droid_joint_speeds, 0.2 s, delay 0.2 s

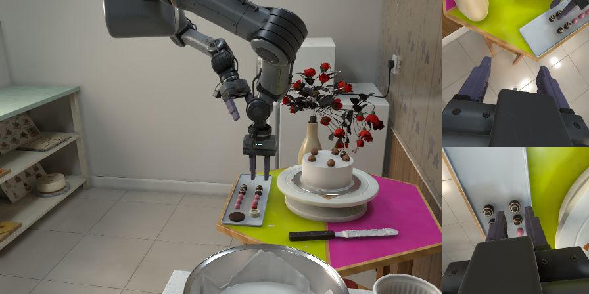R joints 65 28 -115 102 -58 -29 86, 314 -126 55, 0 0 -100, 97 -26 0, 29. L joints 6 60 -52 132 -30 -35 49, 299 110 183, 32 -53 -79, -85 -52 0, 70. Torso joints 643. Base. Camera 150 -1261 553, 4 94 -33, 100 -5 -3

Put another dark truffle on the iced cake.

[-0.06, -0.03, -0.01, -0.09, 0.07, -0.01, -0.07, 0.69, 0.00, 0.01, 0.00, 0.01, 0.00, 0.00, 0.00, 0.25, -0.001, 0.000, 0.000, 0.00]
